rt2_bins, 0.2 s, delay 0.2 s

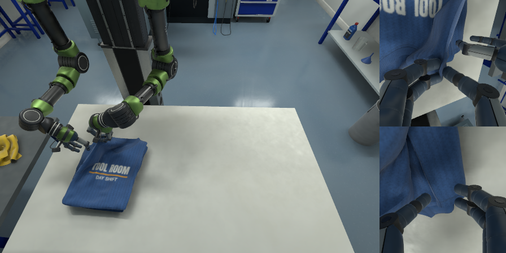R 397 -133 901, 0 16 -99, 0 -99 -16, 34, tips 0 -26 146, 12 25 146, -12 25 146. L 376 -19 987, 0 -42 -91, 0 -91 42, 0, tips 0 8 143, 12 -11 145, -12 -6 145. Base. Camera 766 426 1677, -58 -6 -81, -11 99 0

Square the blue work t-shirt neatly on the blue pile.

0 130 133 124 120 128 128 186 128 128 128 128 128 128 128 128 128 129 132 129 126 128 128 255 128 128 128 128 128 128 128 128 128 128 128 128
